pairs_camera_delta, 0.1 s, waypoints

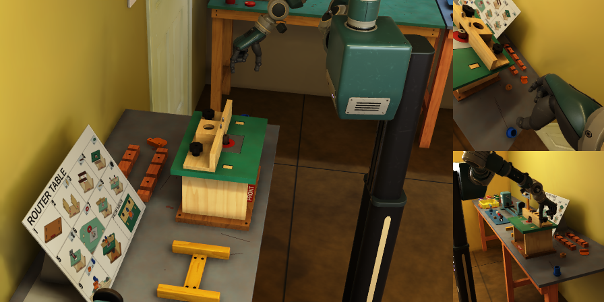R 61 -274 2034, -4 85 53, -97 10 -22, 44, tips 15 6 124, 15 87 125, 6 43 74, -10 40 66, -22 39 60. Base. Camera 1172, 3 -84 -55

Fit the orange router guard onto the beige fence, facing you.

position x=+0 y=+0 z=+0 rotation rx=+0.1 ry=+0.0 rz=+0.0 grip=+1 thumb thumb_x=+0 thumb_y=-1 thumb_z=+0 index index_x=+0 index_y=+0 index_z=+0 middle middle_x=+0 middle_y=+0 middle_z=+0 ring ring_x=+0 ring_y=+0 ring_z=+0 little little_x=+0 little_y=+0 little_z=+0 | base forward=+0 left=+0 turn_left=+0.0
